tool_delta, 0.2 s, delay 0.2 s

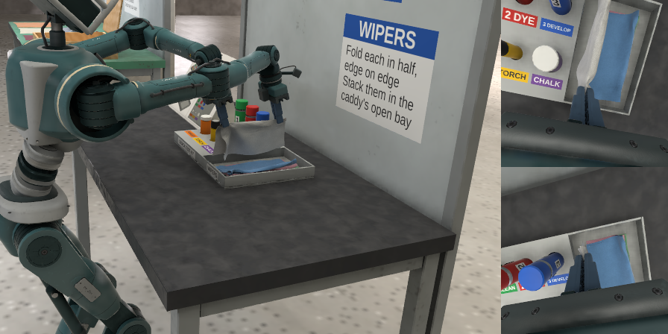R 116 486 1771, 25 96 12, 44 0 -90, 3. L -53 485 1694, 25 96 13, 43 1 -90, 2. Base. Camera 1500, 2 35 94, 100 -5 0

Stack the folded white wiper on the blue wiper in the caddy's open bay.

R493510525500500500497 L493510525500500500498 B500500500
